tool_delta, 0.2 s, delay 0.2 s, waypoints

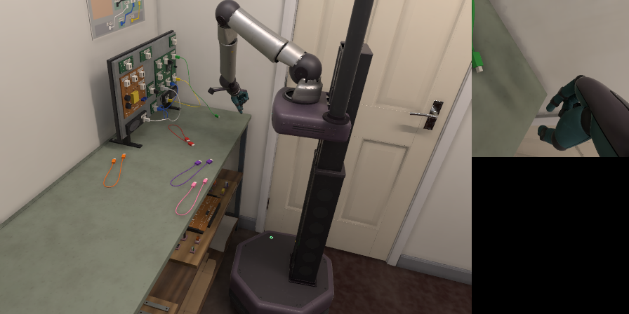R 76 746 1644, 38 92 0, 11 -5 99, 14, tips 15 27 124, 15 67 126, 6 44 74, -10 41 66, -22 39 60. Base. Camera 1667, 4 53 85, 100 -7 0

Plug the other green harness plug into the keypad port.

R561515487512512532499t500500500i500499500m500500500r500500499l500500500 B500500500
